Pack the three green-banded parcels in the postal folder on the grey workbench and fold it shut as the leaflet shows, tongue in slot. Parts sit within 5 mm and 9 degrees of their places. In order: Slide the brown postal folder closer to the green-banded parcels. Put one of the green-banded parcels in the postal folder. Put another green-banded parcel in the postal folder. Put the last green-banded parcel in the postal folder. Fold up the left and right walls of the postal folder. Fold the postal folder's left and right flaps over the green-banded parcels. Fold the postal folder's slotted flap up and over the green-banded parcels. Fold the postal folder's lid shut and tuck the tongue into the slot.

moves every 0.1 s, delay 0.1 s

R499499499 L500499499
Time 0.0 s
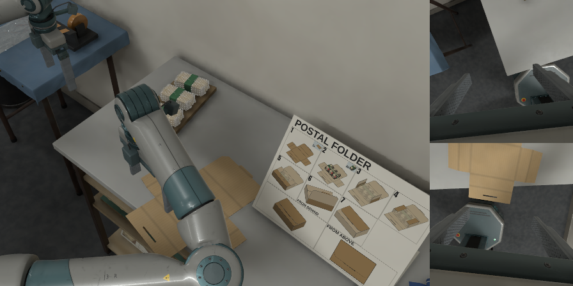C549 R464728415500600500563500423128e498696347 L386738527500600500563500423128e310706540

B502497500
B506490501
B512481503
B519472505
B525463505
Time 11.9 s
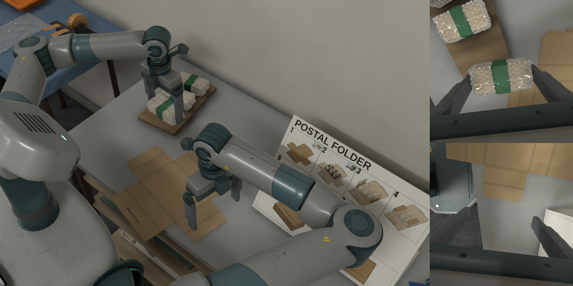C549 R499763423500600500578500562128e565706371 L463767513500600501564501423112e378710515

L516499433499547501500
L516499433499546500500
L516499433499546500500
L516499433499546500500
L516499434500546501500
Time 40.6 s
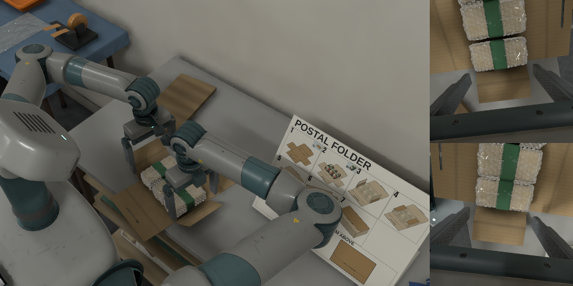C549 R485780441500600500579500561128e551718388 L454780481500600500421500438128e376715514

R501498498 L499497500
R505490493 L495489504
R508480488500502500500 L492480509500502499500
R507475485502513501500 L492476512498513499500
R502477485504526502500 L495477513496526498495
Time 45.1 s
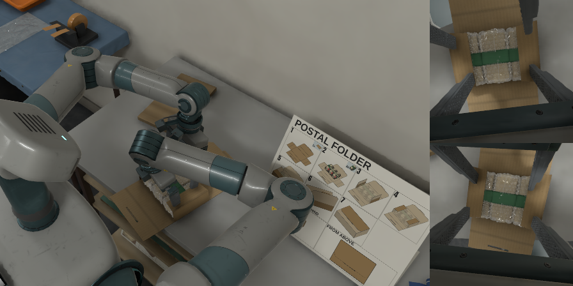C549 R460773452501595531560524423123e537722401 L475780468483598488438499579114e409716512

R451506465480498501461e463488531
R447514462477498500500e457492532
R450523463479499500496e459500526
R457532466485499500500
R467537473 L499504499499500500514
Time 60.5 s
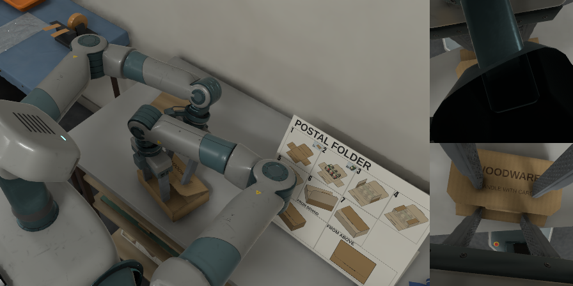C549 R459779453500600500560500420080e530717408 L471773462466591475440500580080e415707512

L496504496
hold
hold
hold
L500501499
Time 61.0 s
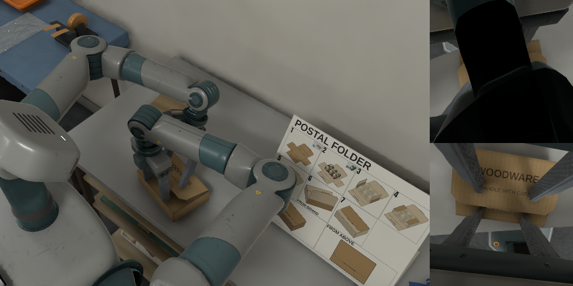C549 R459779453500600500560500420080e530717408 L470774461466591475440500580080e415708512

L500503499
L500504499
L500504499
L500503499
L500503499
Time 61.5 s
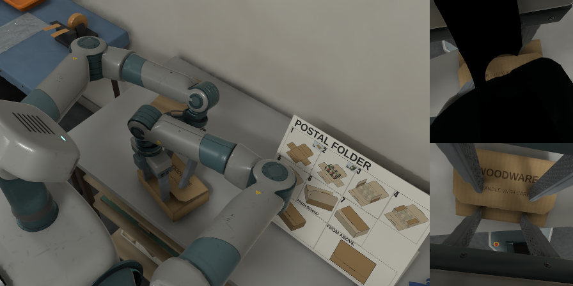C549 R459779453500600500560500420080e530717408 L470776461466591474440500580080e415709512

L500503499
L500504499
L500504499
L499505498
hold
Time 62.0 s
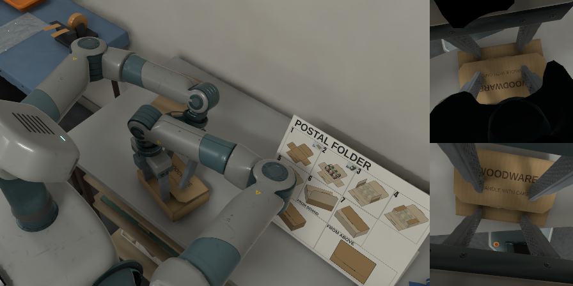C549 R459779453500600500560500420080e530717408 L470776461466591475440500580080e415709512

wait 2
R501506499 L500500499
L500496499
L501496500
L502496501
hold
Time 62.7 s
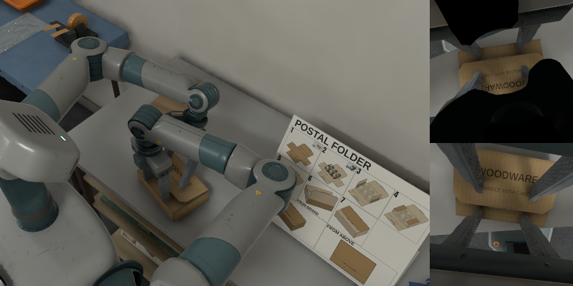C549 R459779453500600500560500420080e530717408 L470775461466591474440500580080e415709512

hold
hold
L501501500
L502501500
L502502500
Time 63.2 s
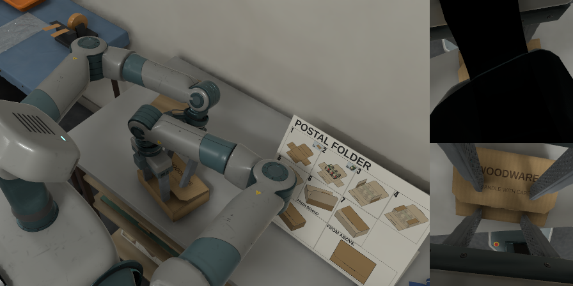C549 R459779453500600500560500420080e530717408 L470775462466591474440500580080e415709512

hold
hold
hold
L500502499
hold
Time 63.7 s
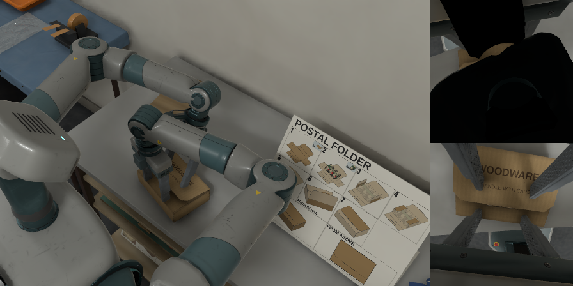C549 R459779453500600500560500420080e530717408 L471776462466591474440500580080e415709512

L500503499
L499503499
L499503498
L498503498
L498503498
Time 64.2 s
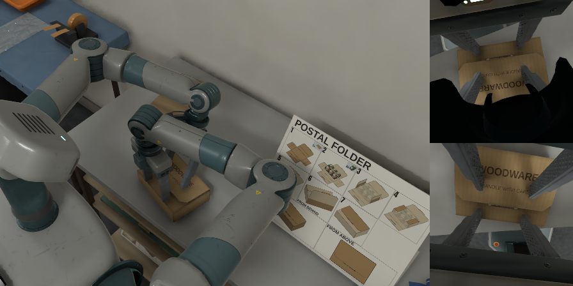C549 R459779453500600500560500420080e530717408 L470777462466591474440500580080e415710512

L498503498
hold
hold
L502494500500500500500
R501504499500500500504 L507485504501500499508e505489500
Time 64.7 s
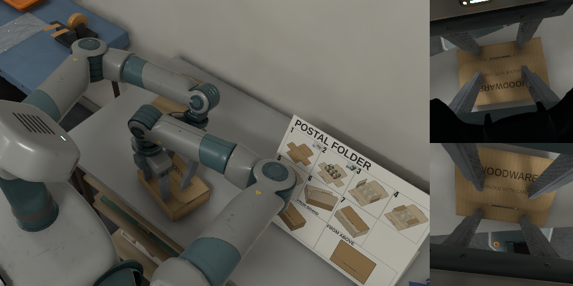C549 R459779453500600500560500420080e530717408 L470777462467591475440500580080e415710512

R500493498 L518474512504500495500e505481501
R498480496500500500510 L527468519507500491508e506475501
R491462491 L533465523509500488500e507474500
R484450487501500499507e496456510 L534465524510500487504e506475500
R481451485e495454510 L529470521509500489500e504479500
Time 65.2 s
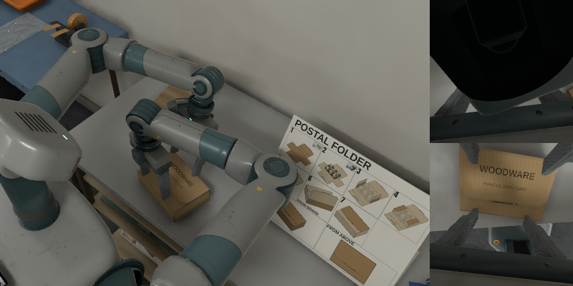C549 R457769451500600500560500420100e530710410 L481765470478596483440500580100e417700512

R484460486e494464508 L523477517507500491500
R490475490e496482504 L514486510504500494500
R495488495e498492502
L502498501501500499500
hold
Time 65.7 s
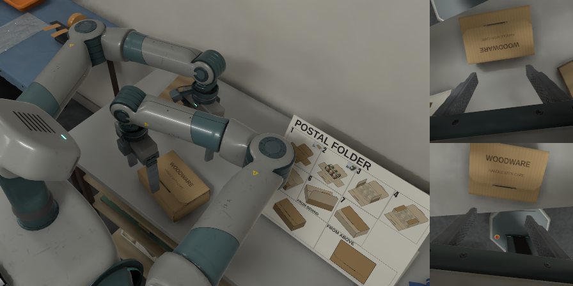C549 R452759448500600500560500420100e528700412 L487759475486598489440500580100e417696512

hold
L500499498
hold
hold
L500500498
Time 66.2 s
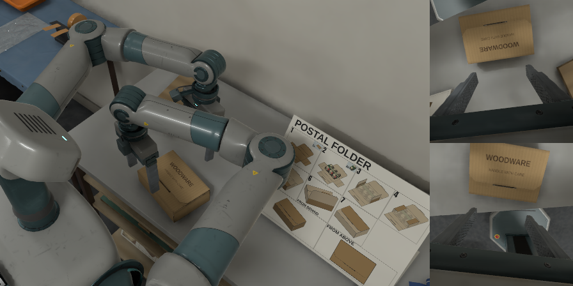C549 R452758448500600500560500420100e528700412 L487759475486598489440500580100e418696512

hold
hold
hold
hold
hold
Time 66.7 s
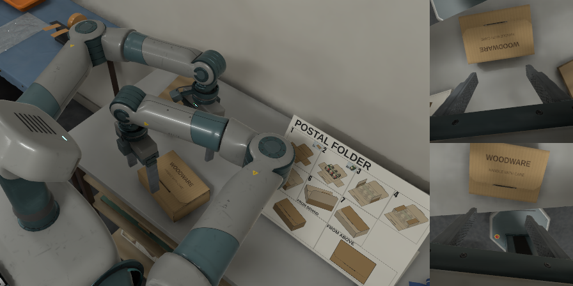C549 R452758448500600500560500420100e528700412 L487759474486598489440500580100e418696512

done
